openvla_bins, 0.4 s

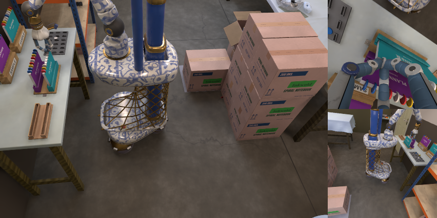R -665 -343 1436, -4 59 81, 13 81 -58, 0, tips 0 -8 145, 5 6 145, -4 6 144. Base. Camera 1915, 6 -59 -80

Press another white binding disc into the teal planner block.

128 126 126 128 128 128 68 128 128 128 128 128 128 128 128 128 128 128 128
